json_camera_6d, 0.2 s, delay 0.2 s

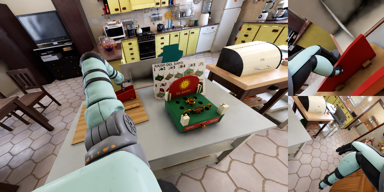R 401 13 -26, 12 77 63, 89 -36 27, 81, tips 13 -10 103, 18 89 104, 3 90 105. L -185 -58 867, 12 76 63, 29 59 -76, 3, tips 13 -32 104, 19 -47 105, 4 -48 105. Base. Head 64 36. Camera 575, -12 -76 -63
{"right": {"position": [0.401, 0.013, -0.026], "rotation": [-0.438, -0.530, 0.726, 0.891, -0.364, 0.271], "gripper": 0.081, "thumb": [0.013, -0.010, 0.103], "index": [0.018, 0.089, 0.104], "middle": [0.003, 0.090, 0.105]}, "left": {"position": [-0.185, -0.058, 0.867], "rotation": [0.951, -0.270, 0.149, 0.285, 0.585, -0.759], "gripper": 0.003, "thumb": [0.013, -0.032, 0.104], "index": [0.019, -0.047, 0.105], "middle": [0.004, -0.048, 0.105]}, "base": [0.000, 0.000, 0.000], "head": [1.118, 0.632]}

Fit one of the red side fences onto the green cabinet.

{"right": {"position": [0.401, 0.013, -0.026], "rotation": [-0.438, -0.531, 0.725, 0.891, -0.365, 0.270], "gripper": 0.081, "thumb": [0.013, -0.010, 0.103], "index": [0.018, 0.089, 0.104], "middle": [0.003, 0.090, 0.105]}, "left": {"position": [-0.188, -0.095, 0.837], "rotation": [0.953, -0.266, 0.146, 0.280, 0.587, -0.760], "gripper": 0.000, "thumb": [0.015, -0.049, 0.097], "index": [0.017, -0.037, 0.101], "middle": [0.004, -0.042, 0.103]}, "base": [0.000, 0.000, 0.000], "head": [1.115, 0.632]}
